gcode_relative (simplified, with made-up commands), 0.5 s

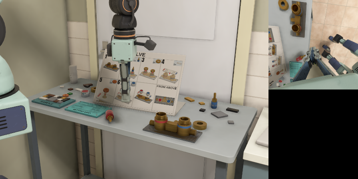R 421 9 140, 1 1 -100, -69 -73 -2, 0. Base. Camera -55 -721 450, 54 78 -31, 82 -57 -1

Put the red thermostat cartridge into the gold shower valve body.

G91 G1 X0.0 Y22.4 Z-10.6 A19.0 B-2.7 C-17.5 S46.2
